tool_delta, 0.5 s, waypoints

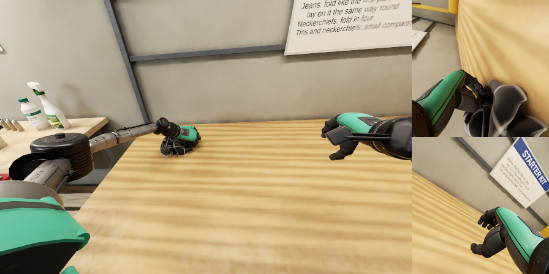R 310 257 318, 10 91 41, 21 -42 88, 50, tips 14 14 124, 21 79 125, 4 79 125, -13 80 121, -28 82 109. L -106 457 655, 3 79 61, -100 0 5, 1, tips 16 -42 123, 21 -57 124, 4 -59 125, -13 -56 121, -28 -57 109. Base. Head 30 26. Camera 1294, -4 55 84, 100 7 0

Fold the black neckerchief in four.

R500500500501500500501t500500500i500500500m500500500r500500500l500500500 L480499461500500500499t500498499i500503499m500501500r500500500l500501500 B500500499 E499500
